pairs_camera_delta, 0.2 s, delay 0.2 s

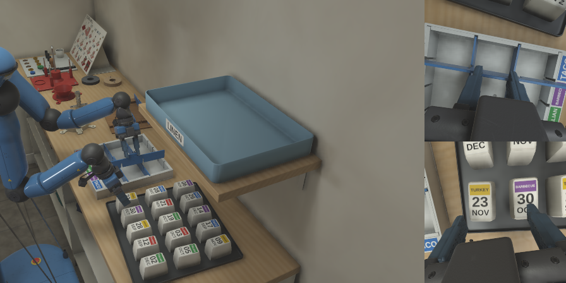R -340 195 1574, 28 68 67, 50 49 -71, 94. L -336 50 1770, 16 97 19, -86 23 -46, 39. Base. Camera 1141, 6 -84 -54

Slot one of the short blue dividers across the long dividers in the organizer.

R: position x=+0 y=+0 z=+0 | L: position x=+0 y=+3 z=+1 rotation rx=+0.0 ry=-0.1 rz=+0.2 grip=-7
